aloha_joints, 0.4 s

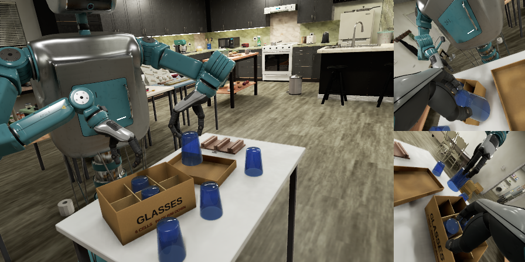R joints 54 33 -71 133 28 -85 51, 379 -40 154, 0 0 -100, 82 57 0, 51, tips 15 13 125, 21 79 125, 4 80 126. L joints 72 28 -54 79 100 -103 -78, 475 138 220, -1 1 -100, 61 79 0, 43, tips 15 -17 125, 22 -74 125, 4 -77 125. Torso joints 285. Base. Camera 1121 -294 498, -77 55 -33, 60 79 -8
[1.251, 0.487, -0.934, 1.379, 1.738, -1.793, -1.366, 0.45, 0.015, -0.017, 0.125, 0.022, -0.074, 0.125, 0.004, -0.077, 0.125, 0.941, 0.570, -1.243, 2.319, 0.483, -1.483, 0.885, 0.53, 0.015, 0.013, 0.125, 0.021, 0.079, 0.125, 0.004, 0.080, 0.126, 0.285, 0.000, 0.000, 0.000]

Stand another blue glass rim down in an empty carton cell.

[1.344, 0.234, -1.042, 1.136, 1.710, -1.773, -1.461, 0.30, 0.017, -0.035, 0.121, 0.021, -0.064, 0.123, 0.004, -0.069, 0.123, 0.943, 0.568, -1.243, 2.321, 0.484, -1.486, 0.886, 0.53, 0.015, 0.013, 0.125, 0.021, 0.079, 0.125, 0.004, 0.080, 0.126, 0.285, 0.000, 0.000, 0.000]
